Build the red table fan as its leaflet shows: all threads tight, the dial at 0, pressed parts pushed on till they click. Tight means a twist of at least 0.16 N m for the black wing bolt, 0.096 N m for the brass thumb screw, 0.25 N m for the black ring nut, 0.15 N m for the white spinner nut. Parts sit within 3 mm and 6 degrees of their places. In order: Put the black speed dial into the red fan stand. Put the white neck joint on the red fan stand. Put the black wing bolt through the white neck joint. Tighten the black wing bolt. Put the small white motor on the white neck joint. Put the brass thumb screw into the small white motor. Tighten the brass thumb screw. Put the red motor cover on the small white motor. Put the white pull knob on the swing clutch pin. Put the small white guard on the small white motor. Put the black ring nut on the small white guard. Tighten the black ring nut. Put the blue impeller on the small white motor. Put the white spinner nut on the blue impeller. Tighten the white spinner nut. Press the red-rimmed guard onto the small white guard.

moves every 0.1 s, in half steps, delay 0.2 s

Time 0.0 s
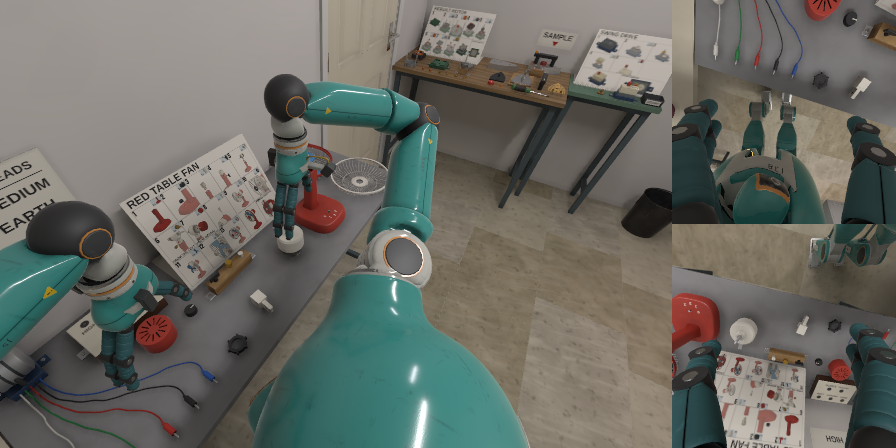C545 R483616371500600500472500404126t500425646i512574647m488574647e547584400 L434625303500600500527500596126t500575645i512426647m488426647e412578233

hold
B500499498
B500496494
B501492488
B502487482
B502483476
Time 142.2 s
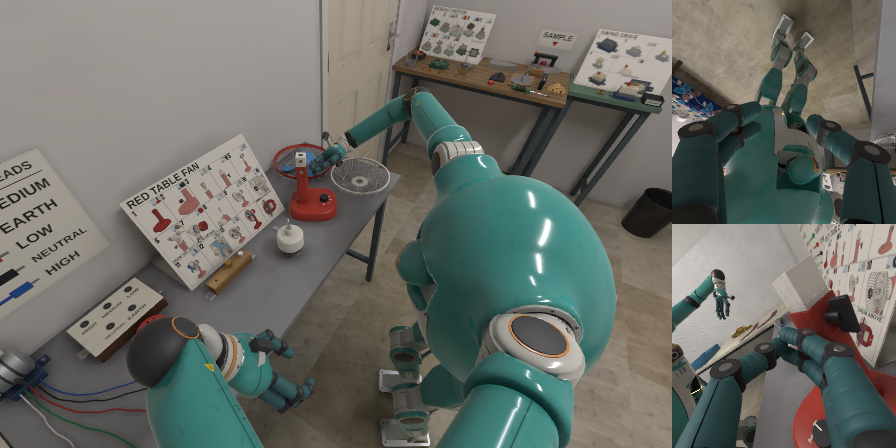C545 R489659464447499415427551546000t500495644i512504646m488504646e569610486 L488637295552583521454506589046t500532645i512469647m488469647e511589230

Rt500476501i500524501m500523501
Ri500517500m500518500
Ri500513500
Ri500511500
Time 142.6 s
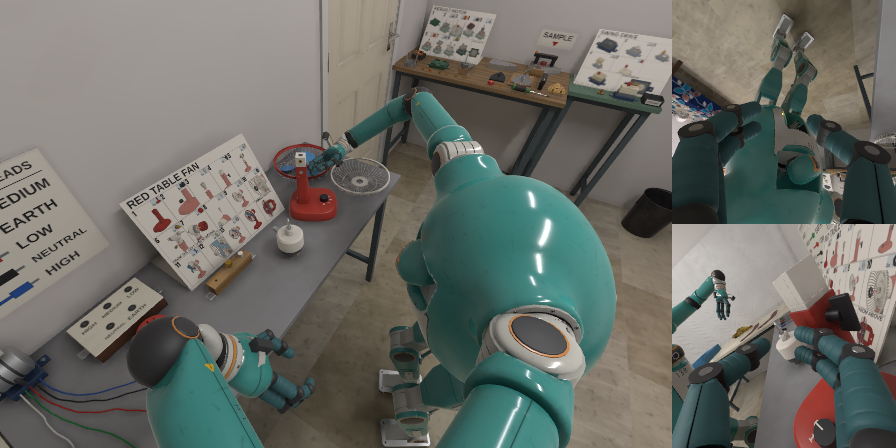C545 R489659464447499415427551545034t500472646i512522646m488525647e569610486 L488637295552583521454506589046t500532645i512469647m488469647e511589230

Ri500511500
R497500500499500498500i500510500
R497500500504500505500i500510501
R497500500523500538500
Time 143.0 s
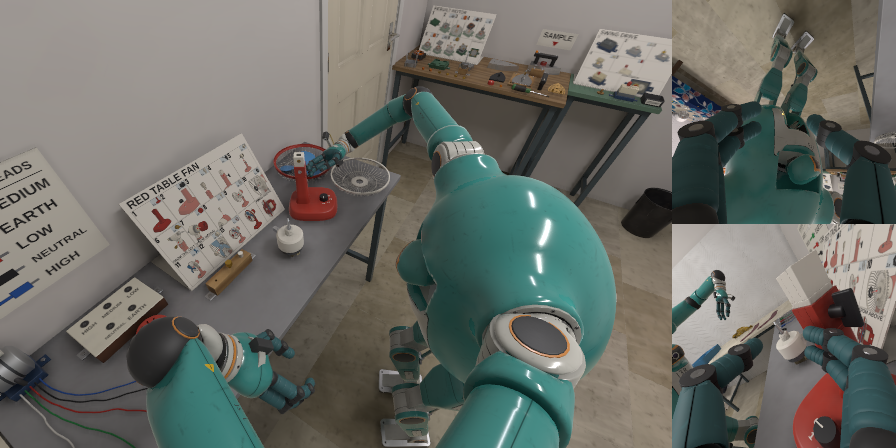C545 R489659464447499415427552545042t500469646i512528645m488529647e569610486 L488637295552583521454506589046t500532645i512469647m488469647e511589230

R498502501543500572500
R498502501554500587500
R499502498556502590500i500504501
R497500500554502590500i500503501
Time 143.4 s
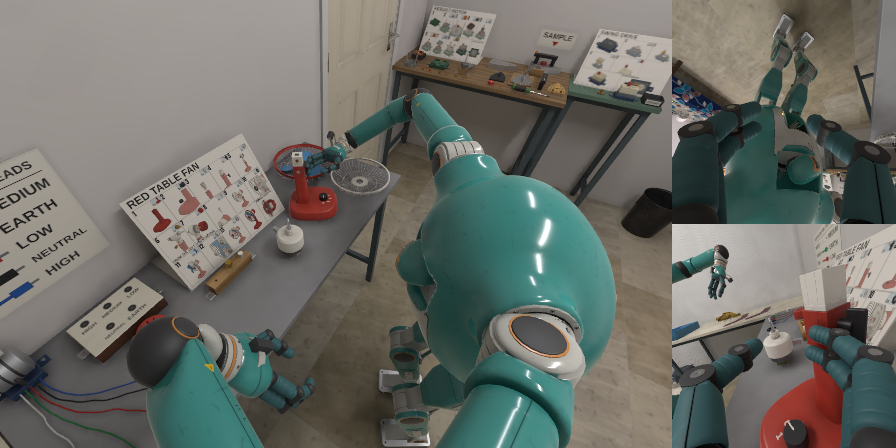C545 R489660465447499415415502553045t500469646i512533646m488530647e570612486 L488637295552583521454506589046t500532645i512469647m488469647e511589230

R497500500552500588500i500500501e504508499
R497500500555500589500i500495500
R497500500555500589500i500494500m500504501
R497500500555500589500i500495499m500505501
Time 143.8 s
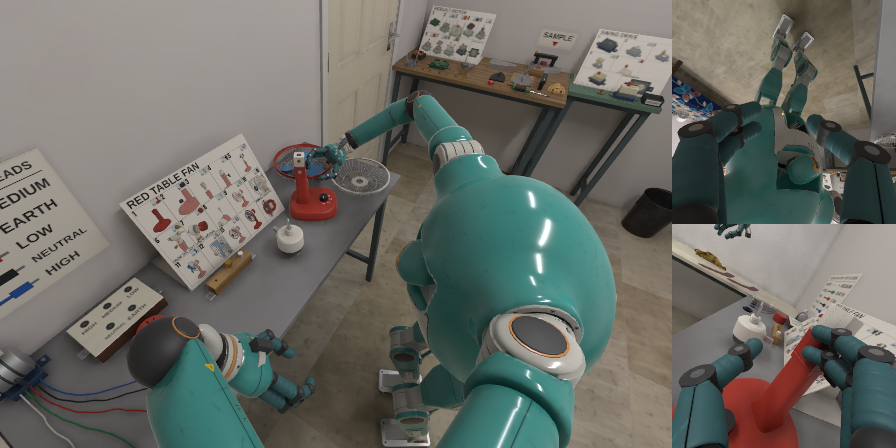C545 R489660464447499415439430538044t500469646i512534647m488526646e571613486 L488637295552583521454506589046t500532645i512469647m488469647e511589230

R497500502552502588500m500506501
R497502502552502588500m500503501
R498500501554500587500m500499500
R500498500554500587500
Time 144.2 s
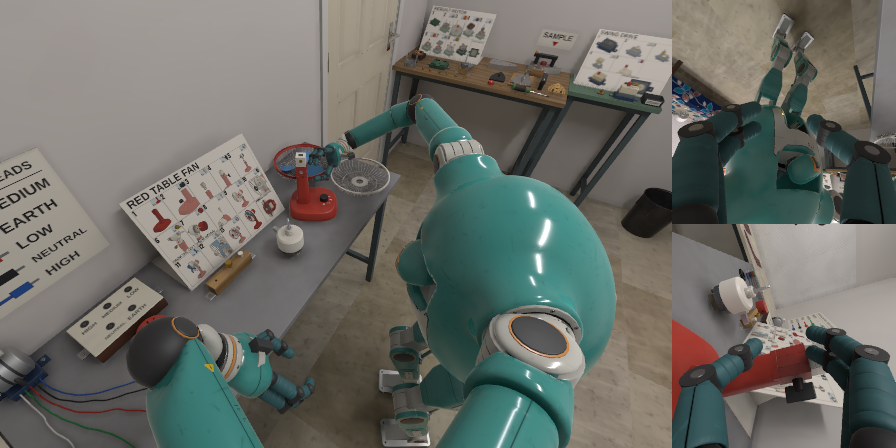C545 R488660465447499415500400501044t500469646i512530646m488531647e574617486 L488637295552583521454506589046t500532645i512469647m488469647e511589230

R498498501554502587500t500504500i500496500m500495499
R498500501552502588500t500505500i500495500m500494500e509516498
R500500500550500582500t500505500
R497498500532500551500t500505500i500495500m500495500
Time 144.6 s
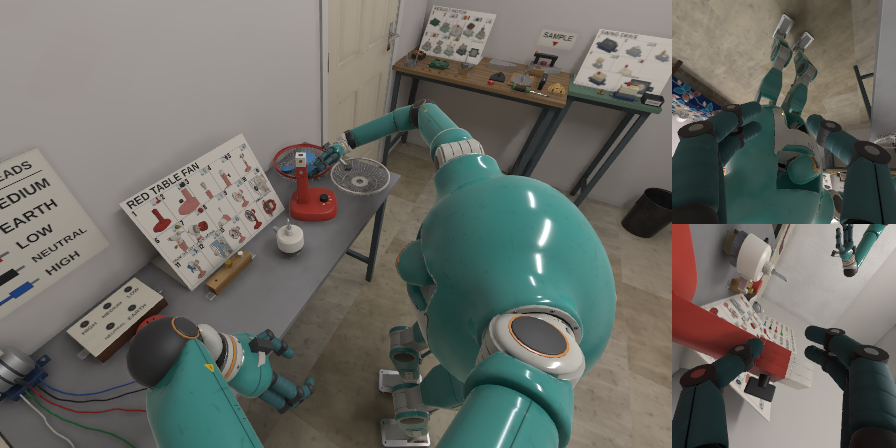C545 R489660465447499415559428464036t500473645i512527646m488527647e576621486 L488637295552583521454506589046t500532645i512469647m488469647e511589230

R497498500510500517500t500504500i500496500m500495500
R497498500t500504500i500496500m500494500
Rt500504500i500496500m500495500
Rt500504500i500496500m500495500
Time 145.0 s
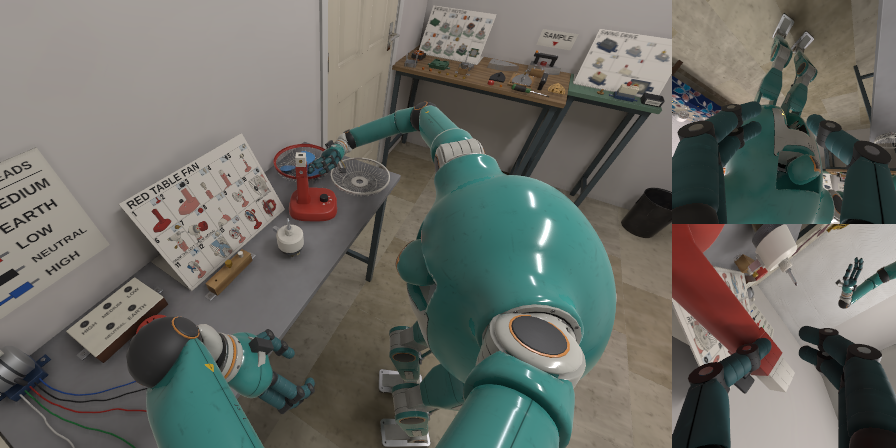C545 R488660465447500415573449455025t500479645i512522646m488521647e577622486 L488637295552583521454506589046t500532645i512469647m488469647e511589230

R500500500499500498500t500504500i500496500m500495499
Rt500504500i500496500m500495500
Rt500504500i500496500m500495500
Rt500504500i500496500m500496500
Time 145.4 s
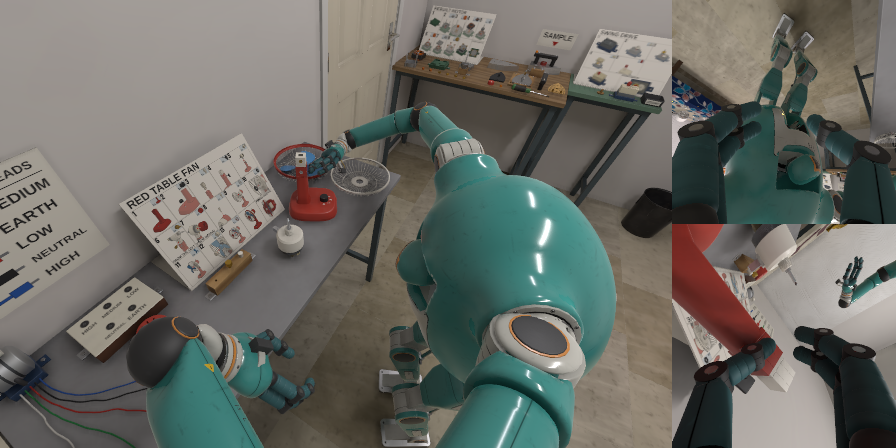C545 R488660465447499415573449455015t500484645i512517646m488515646e577622486 L488637295552583521454506589046t500532645i512469647m488469647e511589230

Rt500504500i500496500m500495500
R500500500499500498500t500504500i500496500m500495500
Rt500504500i500495500m500495500
Rt500504500i500495500m500495500
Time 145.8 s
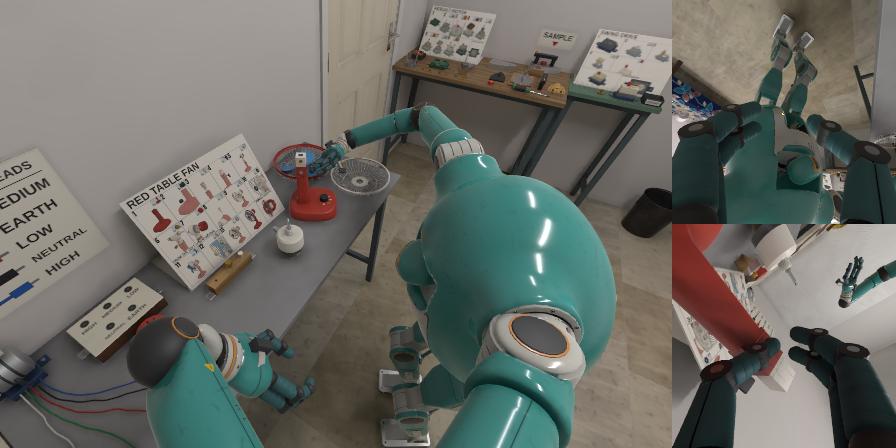C545 R488660465447499415573448455005t500489645i512513646m488510647e577622486 L488637295552583521454506589046t500532645i512469647m488469647e511589230

Rt500504500i500495500m500495500
Rt500504500i500495500
R500500500498500497500i500495500
R500500500492500486500t500505498i500495498m500495498
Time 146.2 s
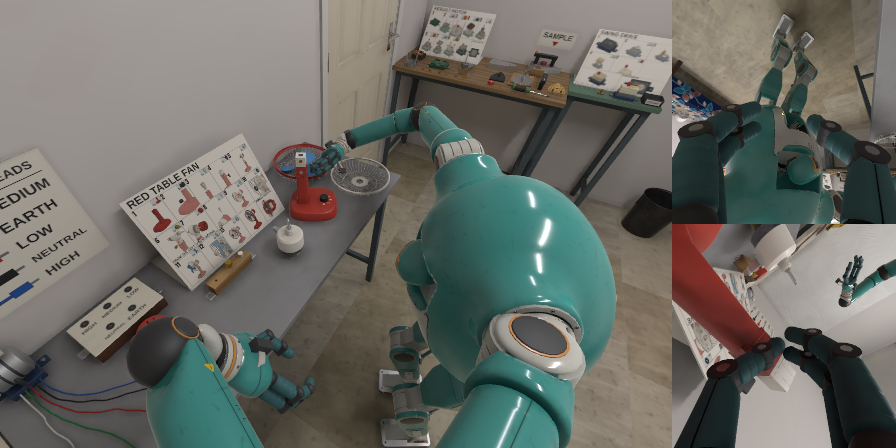C545 R488660465447499415573448455000t500493645i512507647m488505647e577622486 L488637295552583521454506589046t500532645i512469647m488469647e511589230

R500500500487500475500t500514493i500489495m500488494
R500500500482500469500t500521487i500484491m500482490
R500500500480500470500t500516491i500488494m500486493
R502502499487500479500t500509495i500494497m500492496
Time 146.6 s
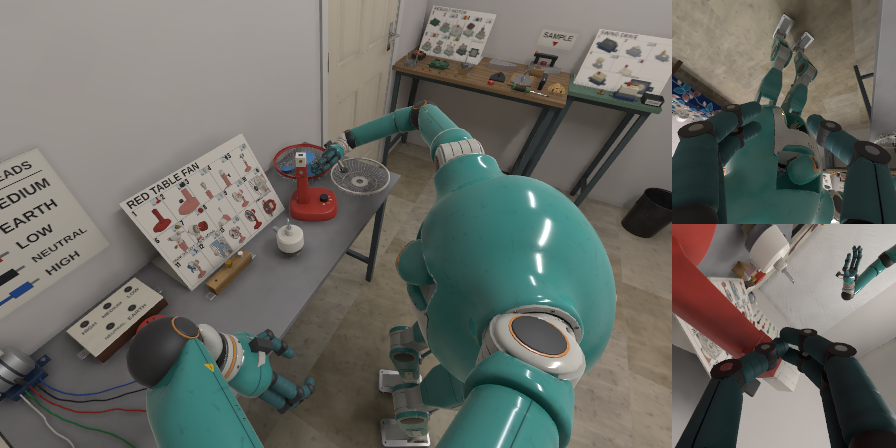C545 R488660465447500415561430462000t500498643i512503645m488502645e576620486 L488637295552583521454506589046t500532645i512469647m488469647e511589230

Rt500501499i500499500m500498499
R500500500t500498501i500502501m500501500
Rt500499500
R500500500499500498500
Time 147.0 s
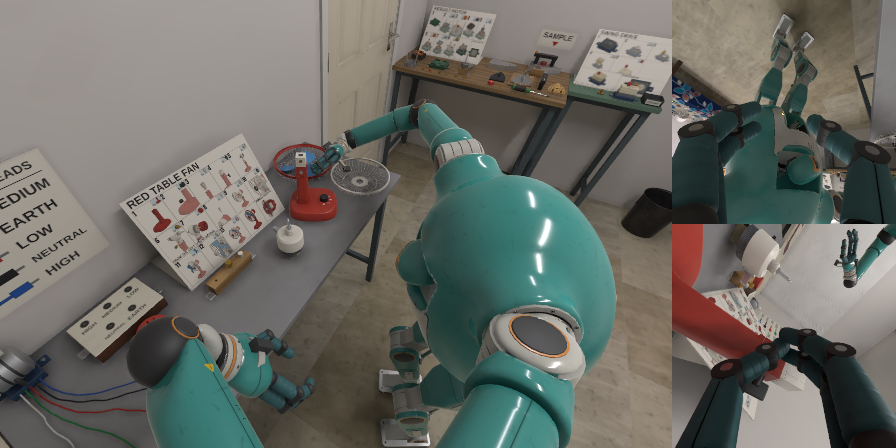C545 R488660465447500415556425465000t500496644i512504646m488504646e576620486 L488637295552583521454506589046t500532645i512469647m488469647e511589230

R500500500489500485500
R500500500483500473500
R500500500481500467500
R500500500481500467500m500499500
R502502499487500479500
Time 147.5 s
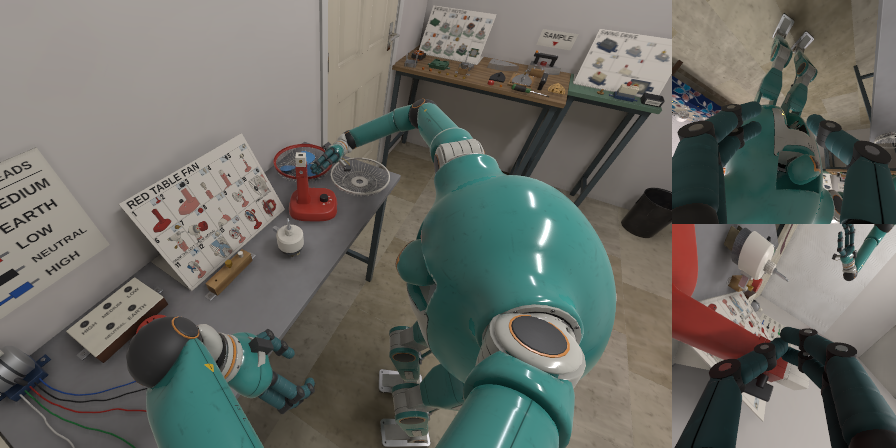C545 R488660465447500415545415472000t500496644i512505646m488504646e575619486 L488637295552583521454506589046t500532645i512469647m488469647e511589230

hold
R500500500i500499500
hold
R500500500498500497500
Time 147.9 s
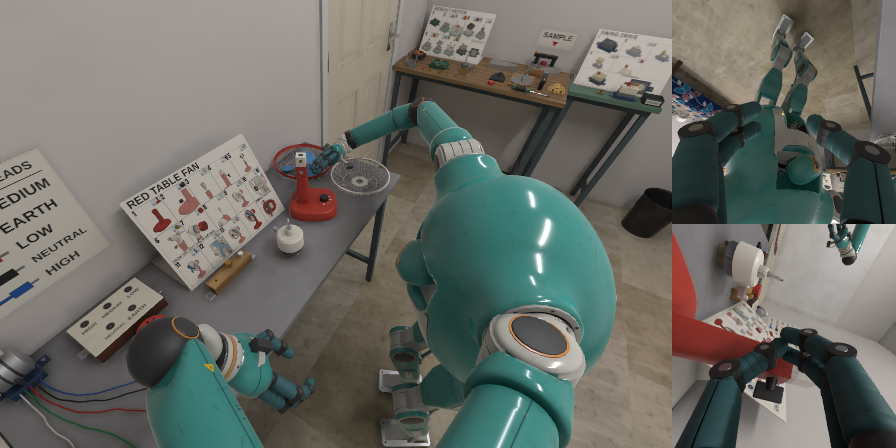C545 R488660465447500415534408479000t500496644i512504646m488504646e575618486 L488637295552583521454506589046t500532645i512469647m488469647e511589230

R500500500491500484500
R500500500483500473500
R502500499478498467500
R502500499481498467500
R500500500489500481500
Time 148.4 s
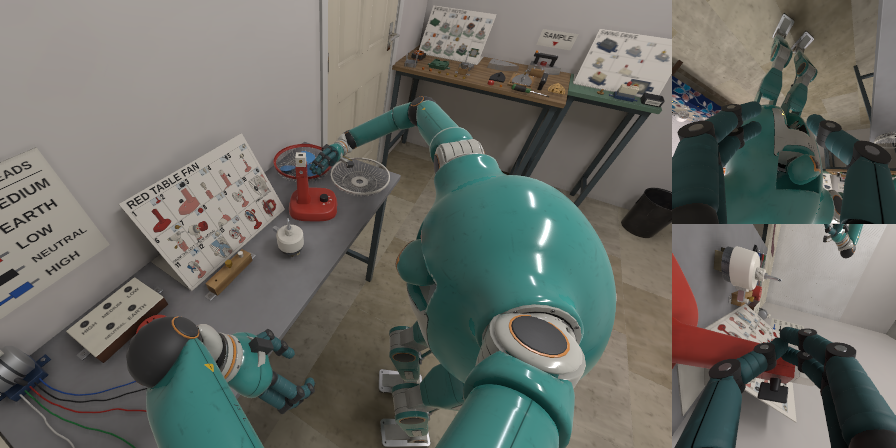C545 R488660465447499415521403488000t500495644i512504646m488504646e574618486 L488637295552583521454506589046t500532645i512469647m488469647e511589230

R500500500495500494500
hold
Rt500501500
R500500500499500498500
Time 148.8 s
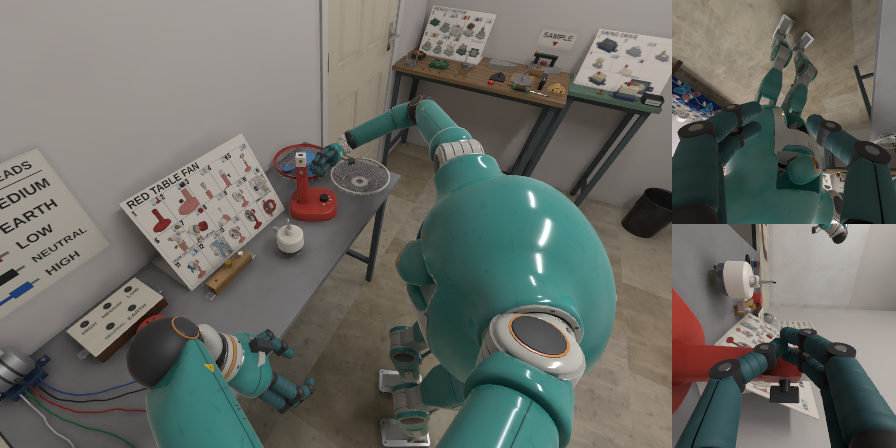C545 R489660465447499415508400496000t500495644i512504646m488504646e573617486 L488637295552583521454506589046t500532645i512469647m488469647e511589230

R500500500492500486500
R500500500484500472500
R500500500480500465500
R500500500481500467500
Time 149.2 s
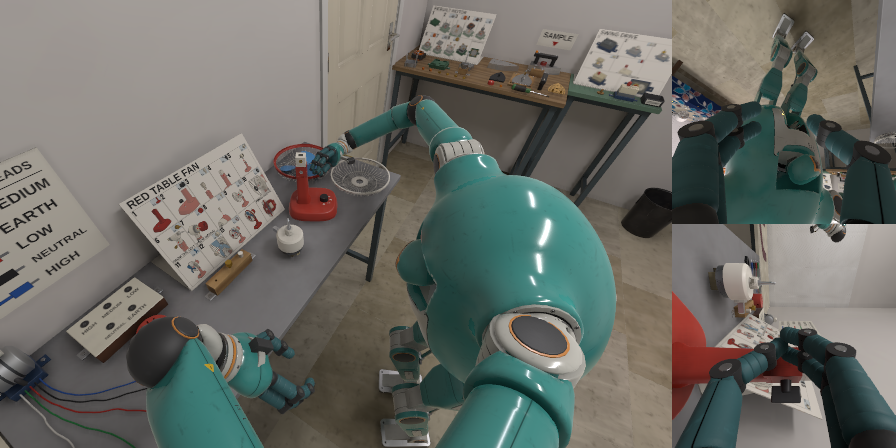C545 R489660465447500415501400500000t500496644i512504646m488504646e573616486 L488637295552583521454506589046t500532645i512469647m488469647e511589230

R500500500487500479500
hold
hold
R500500500492500486500
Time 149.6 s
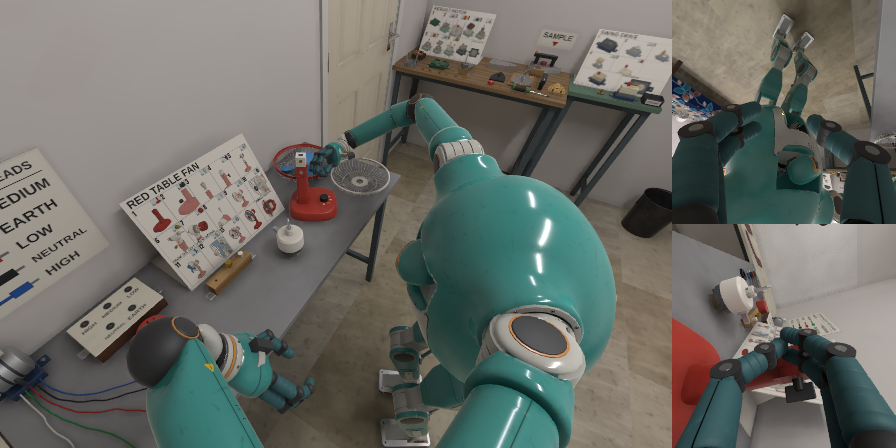C545 R489660465447500415482402512000t500496644i512504646m488504646e573615486 L488637295552583521454506589046t500532645i512469647m488469647e511589230

R502500499481500471500
R502500499478500467500
R500500500481500467500
R500500500487500479500
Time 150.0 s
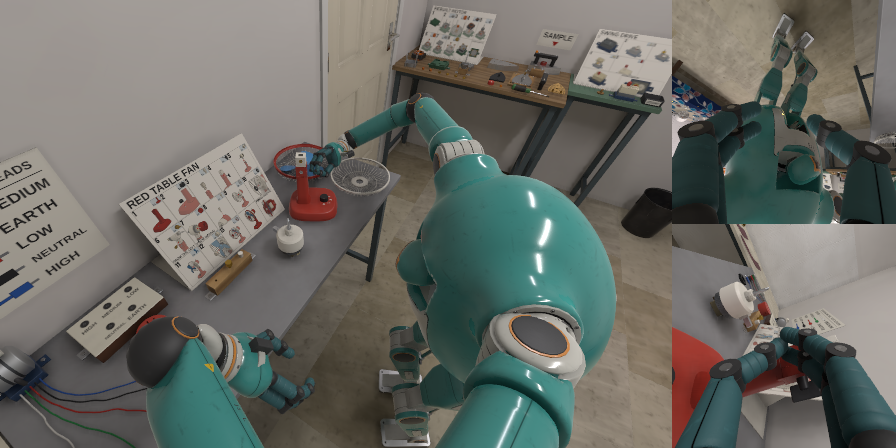C545 R489660464447499415466409523000t500496644i512504646m488504646e572615486 L488637295552583521454506589046t500532645i512469647m488469647e511589230

hold
hold
hold
R500500500491500484500
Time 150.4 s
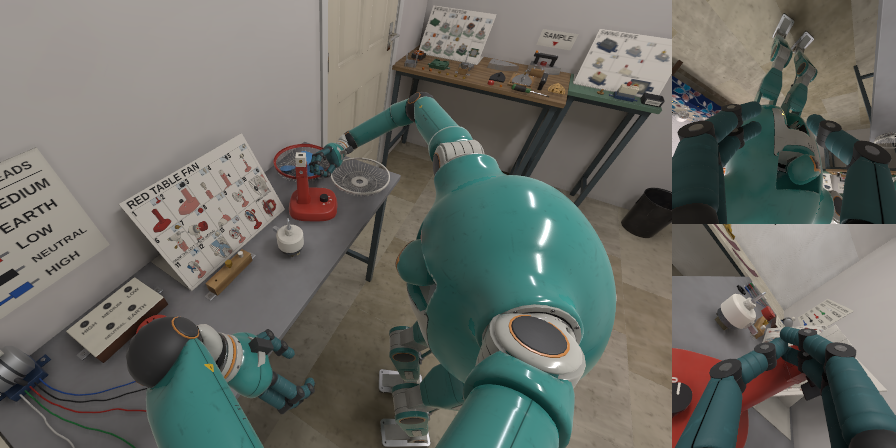C545 R489660464447499415457414528000t500496644i512504646m488504646e572614486 L488637295552583521454506589046t500532645i512469647m488469647e511589230

R500500500483498470500
R500498500480498465500
R500498500481500467500
R502500499487500479500t500502500m500498500
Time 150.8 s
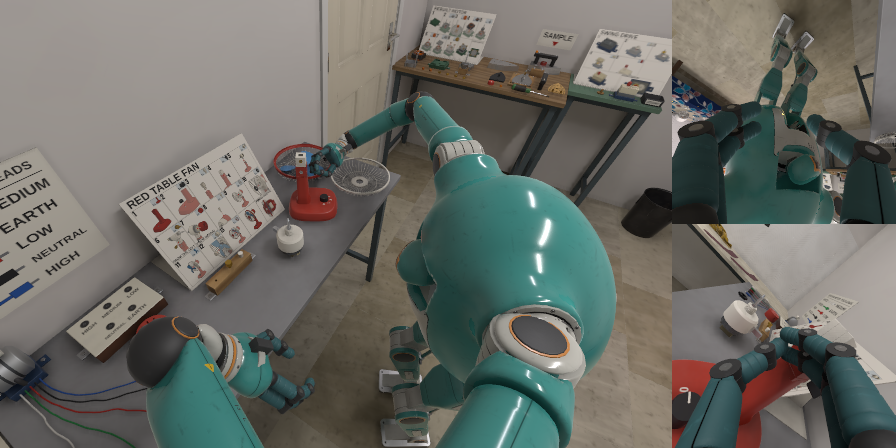C545 R489660464447500415441429537000t500496644i512504646m488504646e571614486 L488637295552583521454506589046t500532645i512469647m488469647e511589230

Rm500498500
Rm500498499
Rt500501500
Rm500499499
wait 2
R500500500491500484500
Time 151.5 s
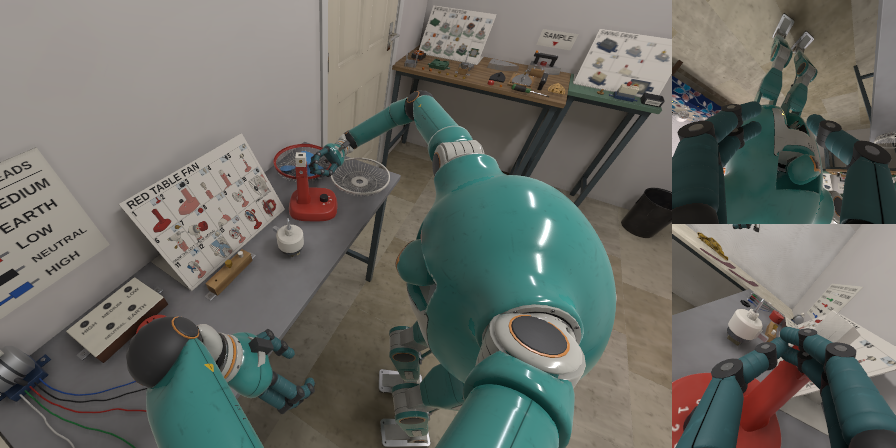C545 R489660464447499415437434540000t500496645i512504646m488504647e571613486 L488637295552583521454506589046t500532645i512469647m488469647e511589230

R500500500483500470500
R500498500480500465500
R500500500479500468500
R500500500487500479500
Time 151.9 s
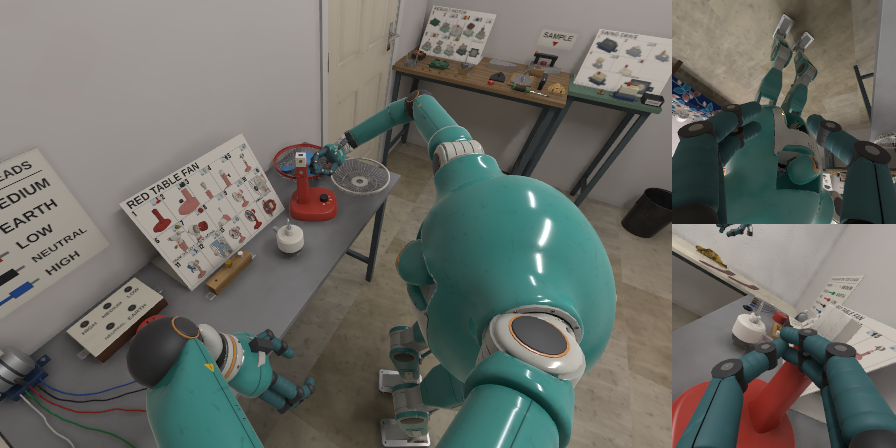C545 R489660464447500415425454547000t500496645i512504646m488504647e571612486 L488637295552583521454506589046t500532645i512469647m488469647e511589230

hold
hold
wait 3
R500500500489500485500
R500498500481500471500
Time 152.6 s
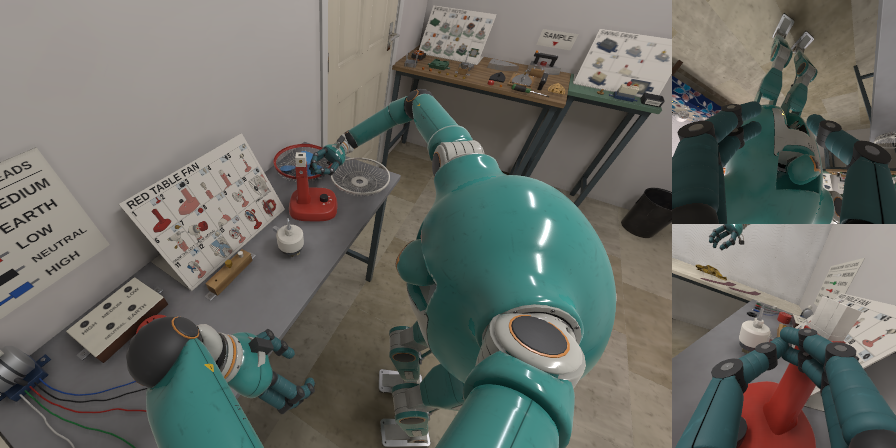C545 R489660464447500415422460549000t500496645i512504646m488504647e570612486 L488637295552583521454506589046t500532645i512469647m488469647e511589230

R500498500480500465500
R500498500481500467500
R500500500487500479500
hold
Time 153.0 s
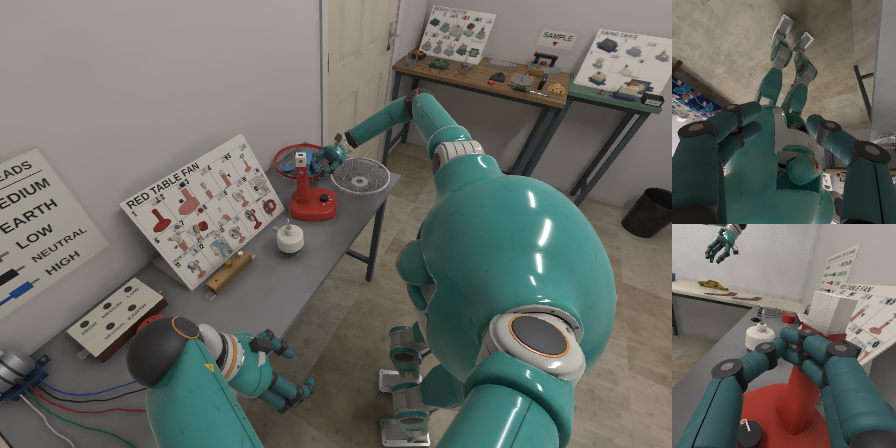C545 R489660464447500415416483552000t500496645i512504646m488504647e570611486 L488637295552583521454506589046t500532645i512469647m488469647e511589230

hold
hold
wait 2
R500500500491500484500
R500500500481500471500
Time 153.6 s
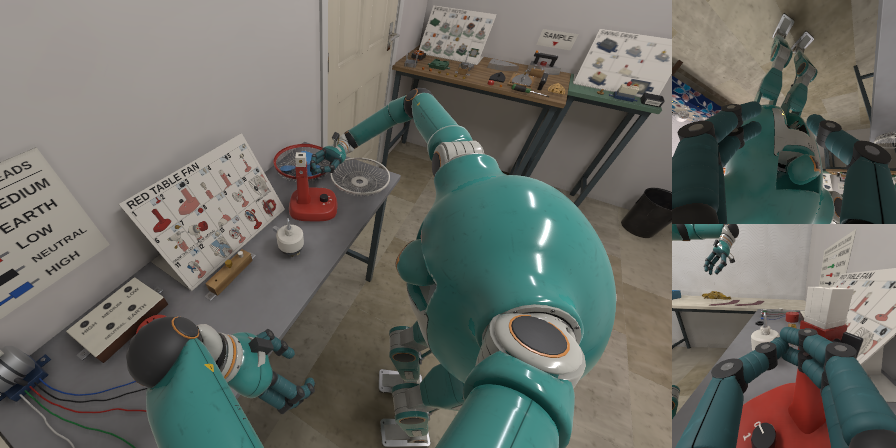C545 R489660464447500415416490553000t500496645i512504646m488504647e570611486 L488637295552583521454506589046t500532645i512469647m488469647e511589230

R500500500478498467500t500500499
R500500500481498467500
R500500500487500479500
Rt500502499
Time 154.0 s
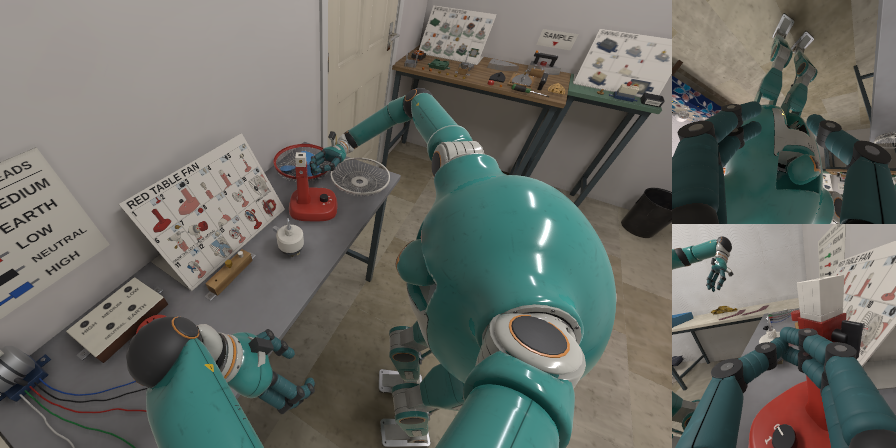C545 R489660464447500415417520551000t500495644i512504646m488504646e569611486 L488637295552583521454506589046t500532645i512469647m488469647e511589230

hold
hold
R500500500491500484500
R500500500483500470500
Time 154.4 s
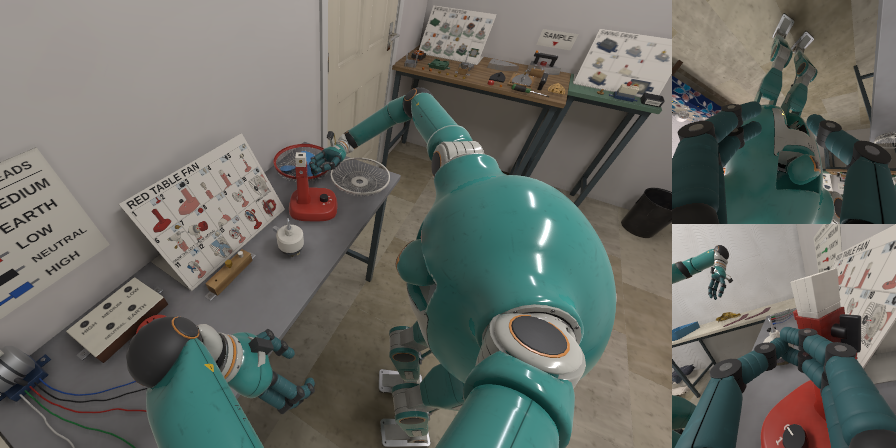C545 R489660464447499415417522551000t500496644i512504646m488504646e569611486 L488637295552583521454506589046t500532645i512469647m488469647e511589230

R500498500480500465500
R500498500481500467500
R500500500487500479500
hold
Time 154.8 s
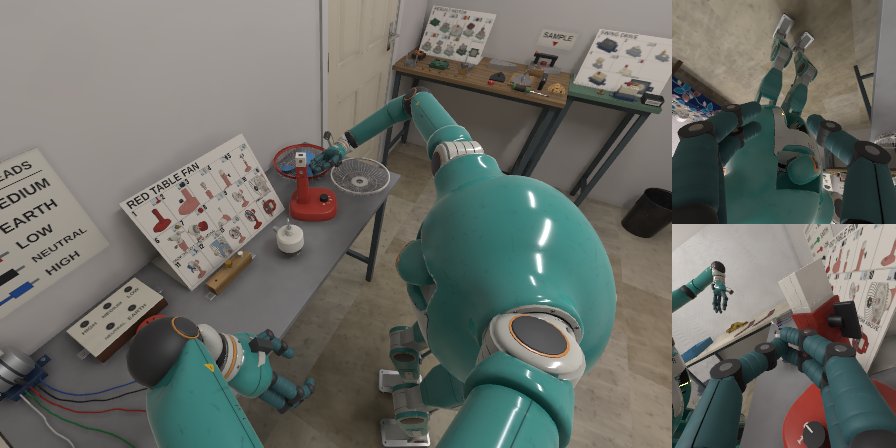C545 R489659464447500415426550546000t500496644i512504646m488504646e569610486 L488637295552583521454506589046t500532645i512469647m488469647e511589230

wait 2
Rt500499500i500501500m500501500
Rt500488502i500511501m500511501
Rt500478501i500517500m500518500
Rt500476501i500523500m500523500
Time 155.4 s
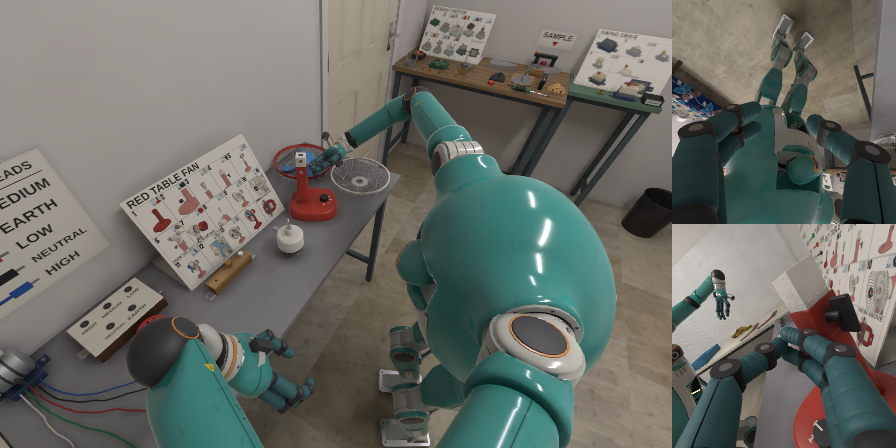C545 R489660464447499415427551546000t500493645i512506646m488506647e569610486 L488637295552583521454506589046t500532645i512469647m488469647e511589230

R500500500499500498500m500518500
Ri500513500
Ri500512501
Ri500511501
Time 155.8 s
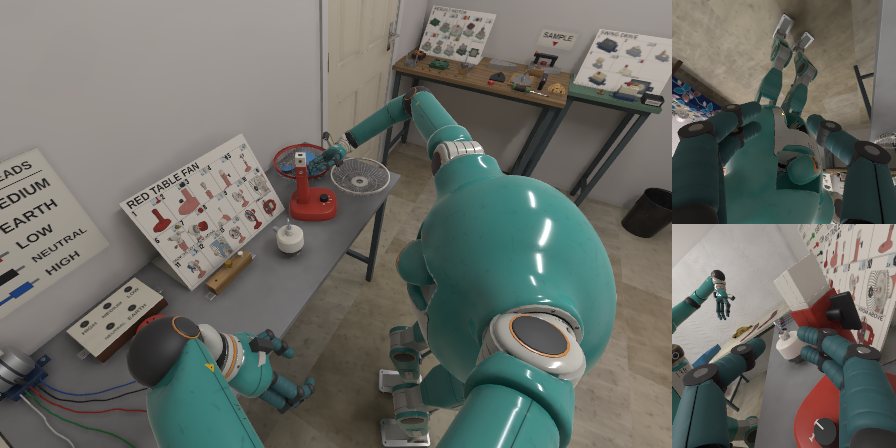C545 R489659464447499415427551545038t500470646i512523646m488528647e569610486 L488637295552583521454506589046t500532645i512469647m488469647e511589230

Ri500511501
R497500500504500505500
R497500500523500538500
R498500501545500571500i500508502
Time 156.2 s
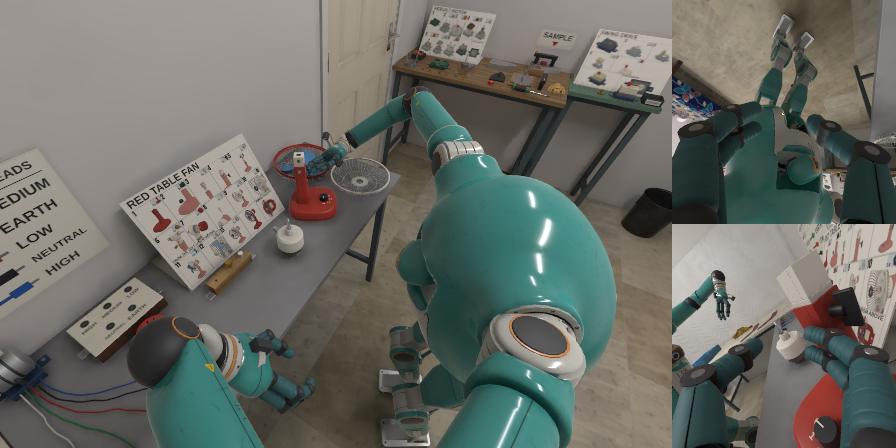C545 R489660464447499415425546547043t500470646i512530646m488529647e569610486 L488637295552583521454506589046t500532645i512469647m488469647e511589230

R498502501554500587500
R497502500554500590500i500504501
R497502500554500590500
R497500500555502589500i500500501
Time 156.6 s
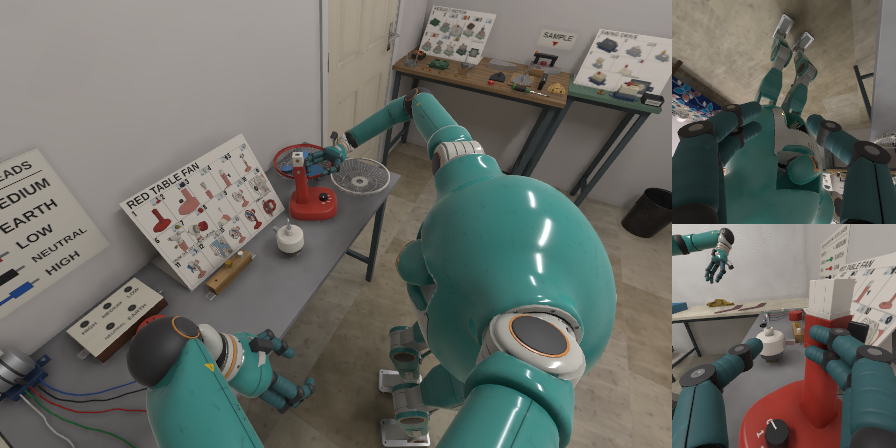C545 R489660464447499415418473551045t500470646i512535647m488528646e570612486 L488637295552583521454506589046t500532645i512469647m488469647e511589230

R497500500555502589500i500496500
R497500500554500590500i500494499m500504501
R497500500554500590500m500505501e503514500
R496500501555500589500m500506501
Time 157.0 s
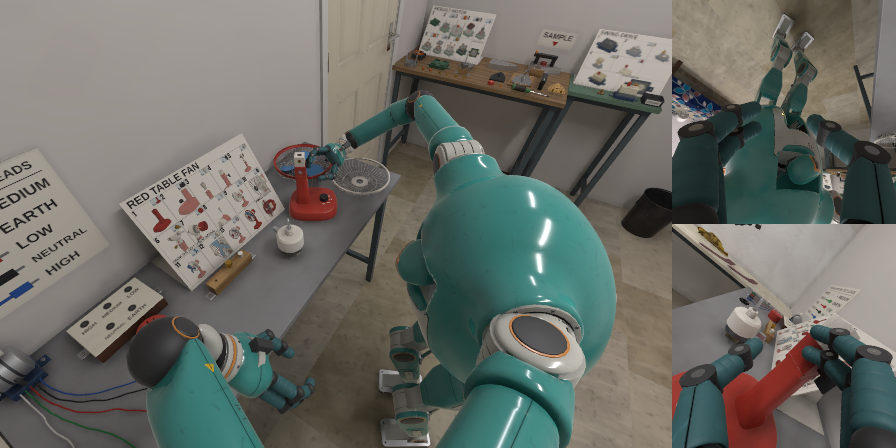C545 R489660464447499415452418531042t500470646i512532647m488526646e572614486 L488637295552583521454506589046t500532645i512469647m488469647e511589230

R497502500554500587500m500502500
R498502501552502588500
R500498503554502590500m500499500
R501498502554502587500t500505500i500496500m500495500
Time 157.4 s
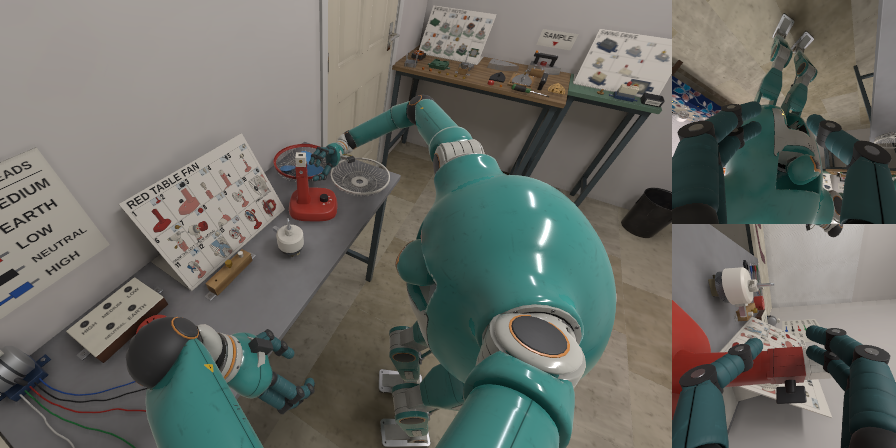C545 R488660465447499415516402491043t500470646i512530647m488531647e574618486 L488637295552583521454506589046t500532645i512469647m488469647e511589230

R498498501554500587500i500495500
R497500500550500582500t500505500i500495500m500495500
R498498501531502552500t500505500i500495500m500495500
Rt500504500i500495500m500495500
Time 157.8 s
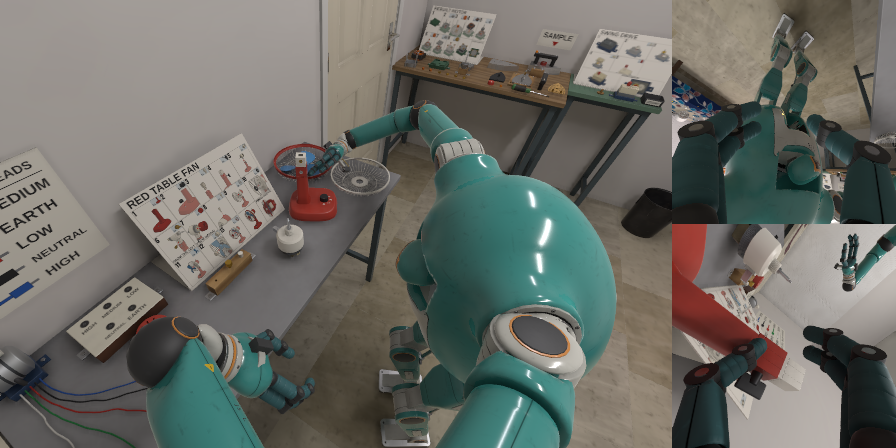C545 R488660465447500415569442457033t500476645i512526646m488526647e577622486 L488637295552583521454506589046t500532645i512469647m488469647e511589230

Rt500504500i500495500m500495500
Rt500504500i500495500m500495500
Rt500504500i500495500m500495500
R500500500499500498500t500504500i500495500m500495500
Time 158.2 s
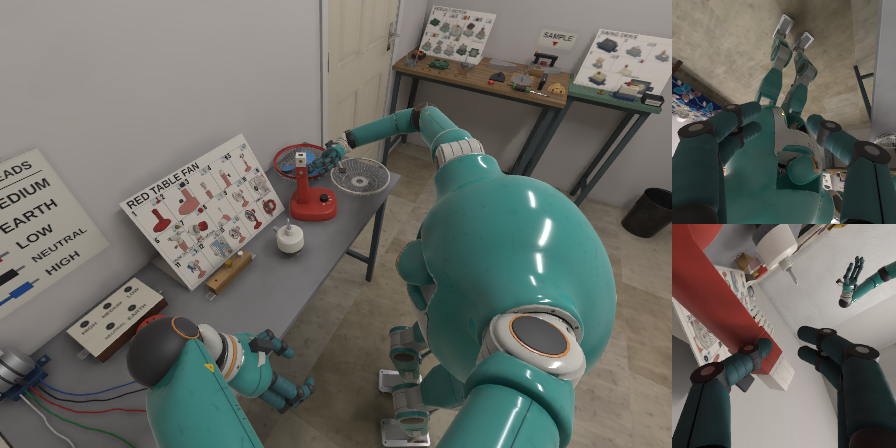C545 R488660465447499415573449454022t500481645i512520646m488520647e577623486 L488637295552583521454506589046t500532645i512469647m488469647e511589230

Rt500504500i500495500m500495500
Rt500504500i500495500m500494500
Rt500504500i500495500m500494500
Rt500504500i500495500m500494500
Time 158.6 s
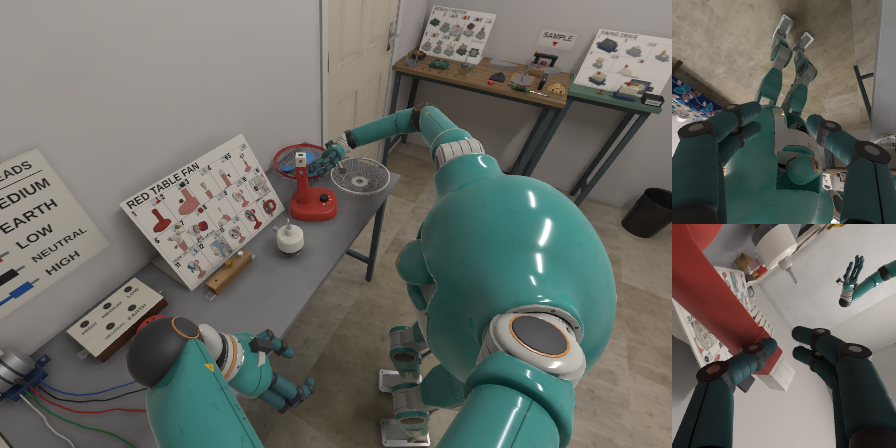C545 R488660465447499415573449455010t500486645i512514647m488514647e577623486 L488637295552583521454506589046t500532645i512469647m488469647e511589230

R500500500499500498500t500504500i500495500m500494500
Rt500504500i500495500m500494500
Rt500504500i500495500m500494500
Rt500504500i500495500
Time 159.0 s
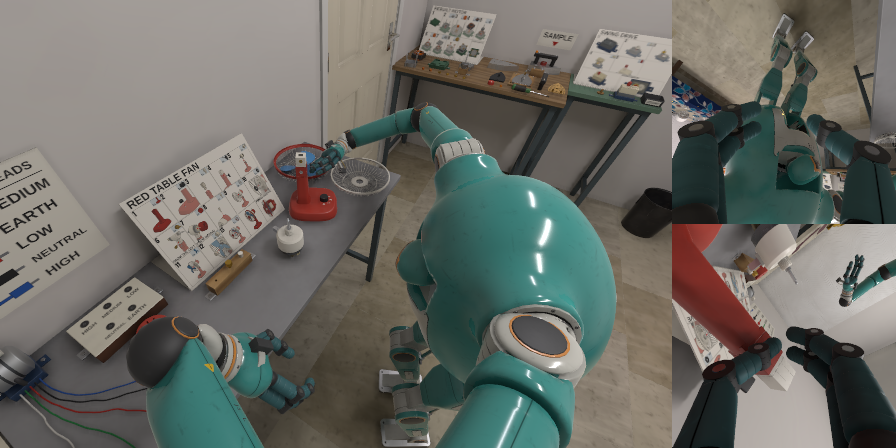C545 R488660465447499415572448455001t500490645i512509647m488508647e577623486 L488637295552583521454506589046t500532645i512469647m488469647e511589230

Rt500503499i500497499m500497499
R500500500499500496500t500511495i500491496m500491495
R500502500492500486500t500519490i500485493m500484492
R500502500485498476500t500520488i500484492m500483491
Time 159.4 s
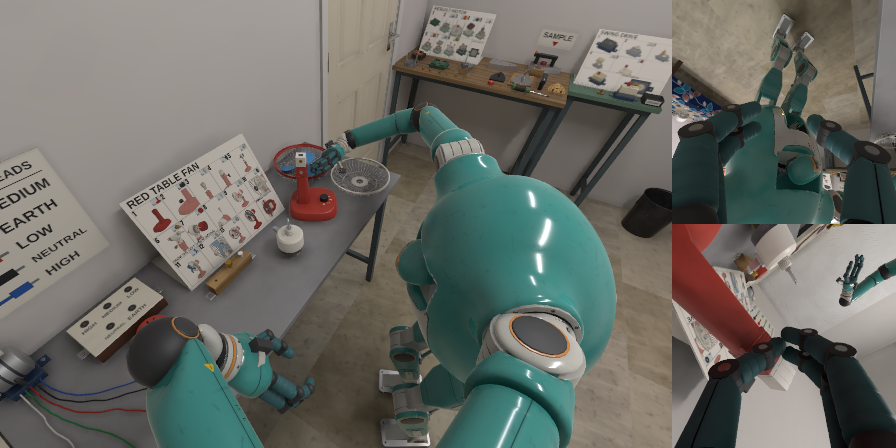C545 R488660465447500415572447455000t500495644i512504646m488503646e577622486 L488637295552583521454506589046t500532645i512469647m488469647e511589230

R500500500480498470500t500512493i500490495m500489495
R500500500481500467500t500506497i500496498m500495498
R502500499487500479500t500498500i500501500m500501500
Rt500498500i500502500
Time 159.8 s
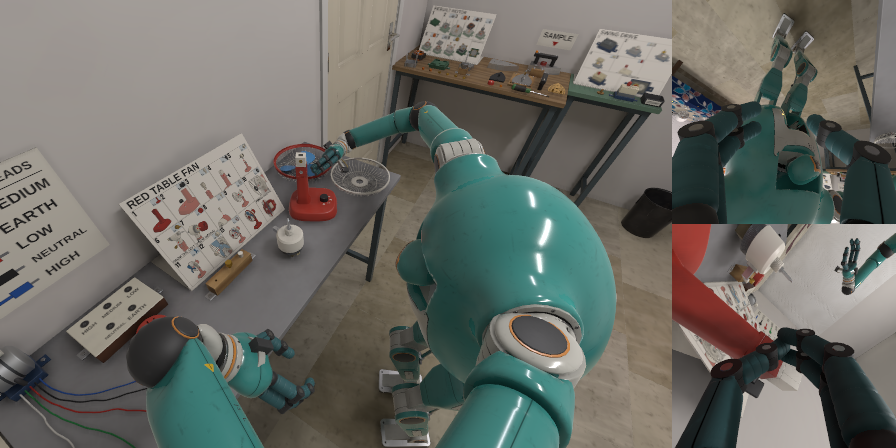C545 R488660465447499415559427464000t500497643i512502645m488502646e576621486 L488637295552583521454506589046t500532645i512469647m488469647e511589230

Rt500499500i500501500
hold
R500500500500500497500
R500500500492500486500
R500500500483500473500
